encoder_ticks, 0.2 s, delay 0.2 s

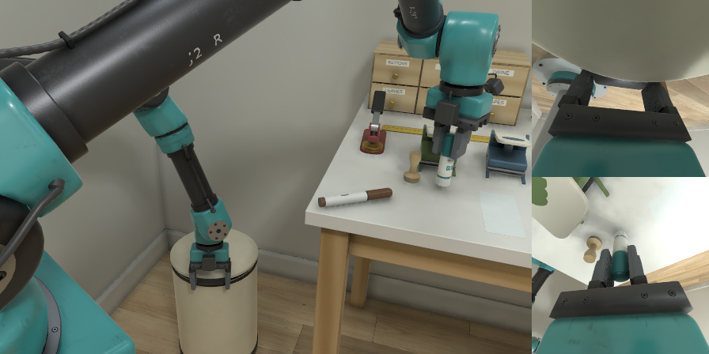R joints -2 59 69 -25 56 17, 779 -255 844, 0 -1 -100, 0 -100 1, 24. L joints 12 94 75 -39 21 74, 590 213 367, -13 -14 -98, 73 -68 0, 76. Camera -6 -573 1192, 63 62 -47, 71 -71 1
2021,2716,2834,1761,2685,2245,24,2187,3117,2896,1605,2288,2887,76

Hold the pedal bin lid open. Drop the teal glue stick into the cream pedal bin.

1985,2658,2837,1799,2752,2247,1,2170,3030,2909,1834,2387,2679,67
